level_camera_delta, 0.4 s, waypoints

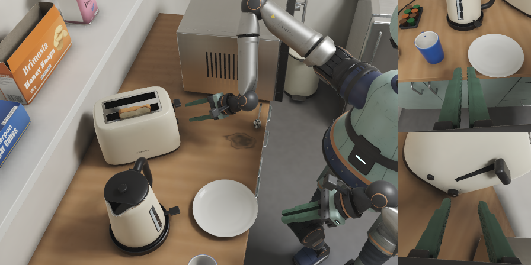R -90 983 950, -81 49 31, -22 -75 62, 42. L 161 883 482, -79 59 15, 19 0 98, 7. Camera 1084, -5 75 65, 100 6 0

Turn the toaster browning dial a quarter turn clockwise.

R483547505517495509500 L500500500500500500501
